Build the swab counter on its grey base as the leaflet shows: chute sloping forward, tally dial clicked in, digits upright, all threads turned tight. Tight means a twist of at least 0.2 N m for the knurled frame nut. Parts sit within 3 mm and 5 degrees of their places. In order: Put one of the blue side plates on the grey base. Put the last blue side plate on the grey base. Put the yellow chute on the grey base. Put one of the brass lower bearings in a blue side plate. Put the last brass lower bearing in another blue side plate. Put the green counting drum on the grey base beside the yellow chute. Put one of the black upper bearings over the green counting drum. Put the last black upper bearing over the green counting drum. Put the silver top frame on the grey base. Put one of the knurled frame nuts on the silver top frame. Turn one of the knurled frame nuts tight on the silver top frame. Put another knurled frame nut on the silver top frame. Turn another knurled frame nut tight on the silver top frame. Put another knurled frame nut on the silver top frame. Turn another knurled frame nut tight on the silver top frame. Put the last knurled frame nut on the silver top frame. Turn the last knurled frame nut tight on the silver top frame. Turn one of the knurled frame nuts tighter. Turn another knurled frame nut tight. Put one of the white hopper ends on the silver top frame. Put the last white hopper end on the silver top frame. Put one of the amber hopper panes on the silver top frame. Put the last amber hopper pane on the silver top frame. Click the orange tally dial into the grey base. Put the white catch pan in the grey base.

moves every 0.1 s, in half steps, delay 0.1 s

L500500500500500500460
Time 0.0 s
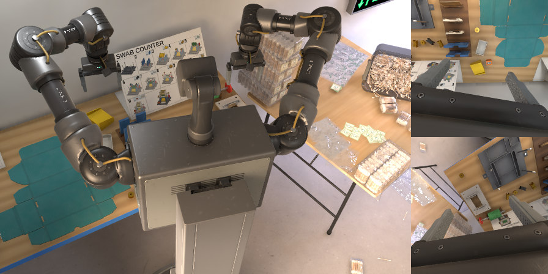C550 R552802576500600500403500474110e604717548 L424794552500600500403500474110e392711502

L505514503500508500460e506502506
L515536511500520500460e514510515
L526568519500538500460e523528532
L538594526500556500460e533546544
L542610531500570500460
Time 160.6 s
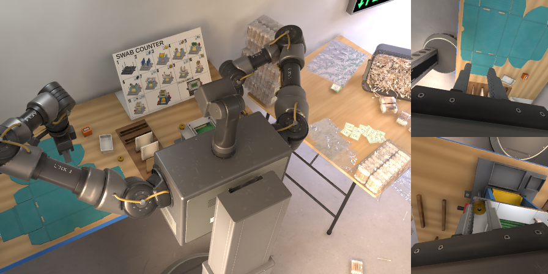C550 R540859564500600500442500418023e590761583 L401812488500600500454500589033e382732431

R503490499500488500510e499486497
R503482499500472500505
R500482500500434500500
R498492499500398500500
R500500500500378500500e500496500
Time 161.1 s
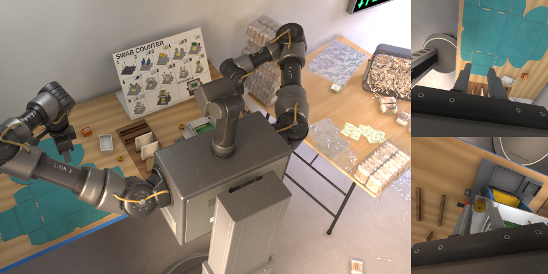C550 R540856564500600500469500405028e590759583 L401812488500600500454500589033e382731431

R500500500500374500500
R500500500500372500500
R501500498500372500500e500496500
R501500498500372500500
R500498500500374500500
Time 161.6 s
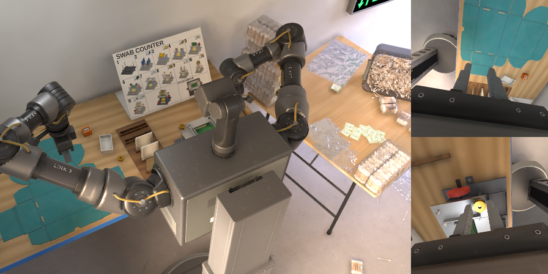C550 R540856564500600500569500428028e590758583 L401812488500600500454500589033e382731431

R500500500500374500500
R500500500500374500500e500496500
R500500500500374500500
R500498500500372500500
R500500500500374500500e500496500
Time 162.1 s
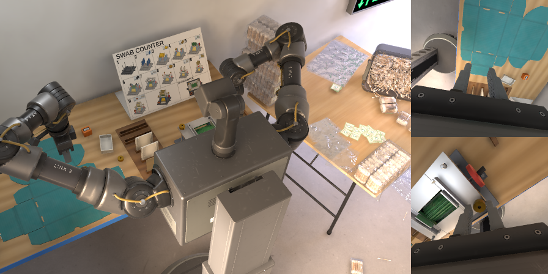C550 R540856564500600500596500528028e590758583 L401812488500600500454500589033e382732431

R500502500500382500500
R500510500500420500500
R500516500500464500500
R502514501
hold
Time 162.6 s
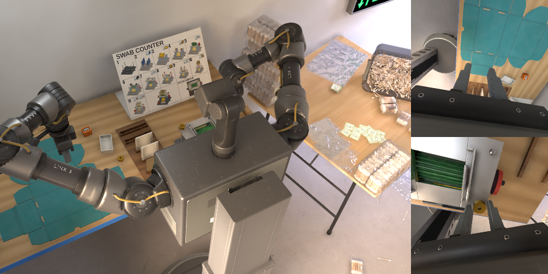C550 R540858564500600500557500582028e589760583 L401812488500600500454500589033e382732431

hold
hold
R498500499500508500472
R498500499500516500500
R500500500500516500500
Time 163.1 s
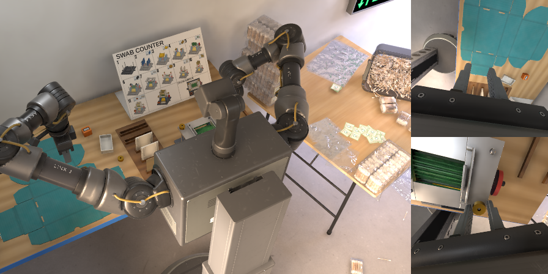C550 R540859564500600500560500580028e589760583 L401812488500600500454500589033e382732431

R500500500500510500500
hold
hold
hold
hold
R500500500500544500504e500496500
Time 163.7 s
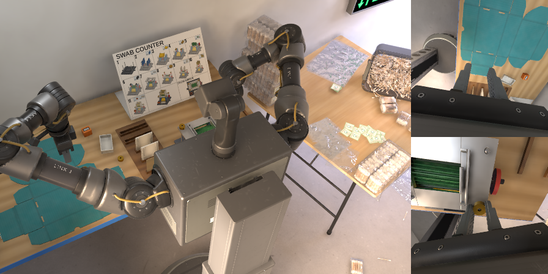C550 R540859564500600500565500576022e589760583 L401812488500600500454500589033e382732431

R500500500502588501500
R500500500502616501500
R501500498500612500504e500500500
R501500498500574500500
R500500500500532500500
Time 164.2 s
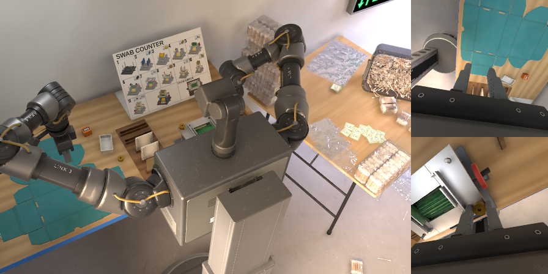C550 R540859564500600500600500509023e589760583 L401812488500600500454500589033e382731431

hold
R500500500500500500504
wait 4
R500500500500500500510 L500500500500500500514
R500500500500500500506
hold
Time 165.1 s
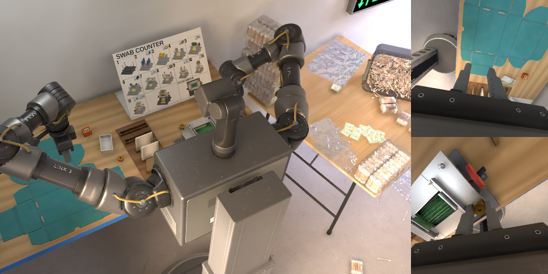C550 R541859564501600500600499506032e589760583 L401812488500600500454500589034e382732431

hold
hold
hold
R500488500 L510512503
R501470503 L526534510
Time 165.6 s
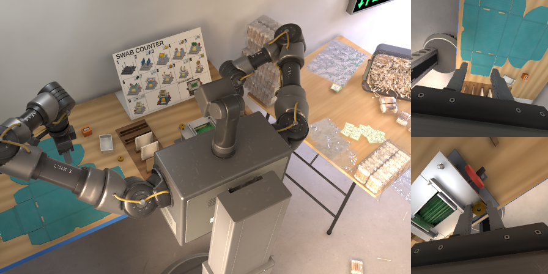C550 R541858564500600500600500507028e589759583 L401813488500600500454500589047e381732431

R508444509500504500500 L546564520500502500500
R521422519500512500500 L564592525500504500500
R537410528499518502500 L578606528500504500500e502538602
R549402535499524502500 L586610526500504500500e507542612
R559398538500528500500 L588612523503504499500e519556621
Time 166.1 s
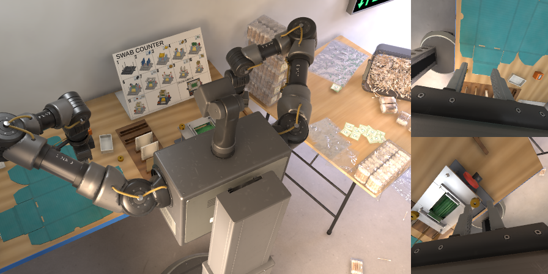C550 R547839569500600500600500496028e603747578 L417835494500600499457500590047e382739452

R560396536498528499500e576436451 L589612518503504499500e525568622
R556402532498526499500e566436448 L588614515501504498500e533580624
R550412526499522497500e554444450 L588614511501504498500e544590621
R541430521501518498500e538454457 L583610508503504499500
R532446516501512498500e526464466 L580604504
